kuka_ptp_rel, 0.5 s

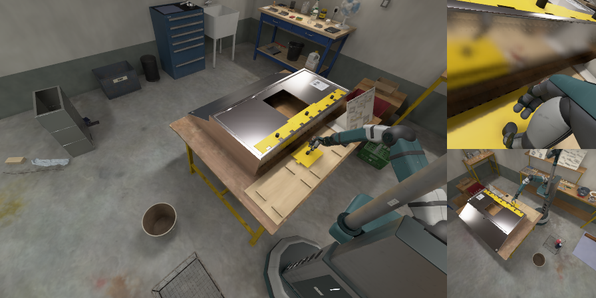R joints -53 62 82 4 30, 432 543 99, -25 15 -95, 86 49 -15, 33, tips 15 24 124, 24 72 125, 6 72 125. Torso joints 721. Base. Camera -623 342 1087, 44 45 -77, 76 -65 5

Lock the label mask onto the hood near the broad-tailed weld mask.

PTP_REL {A1 0.05, A2 2.03, A3 -1.54, A4 -0.23, A5 0.38}
GRIP(34.7)
SET_index({index_x 0.0, index_y -2.6, index_z 0.0})
SET_middle({middle_x 0.0, middle_y -1.6, middle_z 0.9})
